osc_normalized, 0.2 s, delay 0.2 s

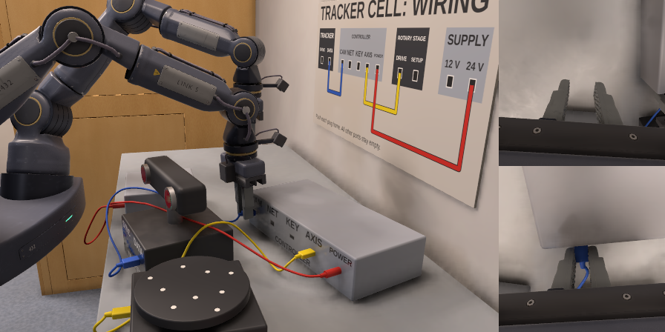R 581 51 49, 6 1 -100, 57 -82 2, 15. L 567 232 143, 0 1 -100, 33 -94 0, 30. Base. Camera 680 -778 415, -10 95 -30, 99 11 0

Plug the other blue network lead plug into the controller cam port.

[0.010, 0.001, 0.000, 0.000, 0.000, 0.000, 1.00, 0.001, -0.002, 0.000, 0.000, 0.000, 0.000, 0.46, 0.000, 0.000, 0.000]
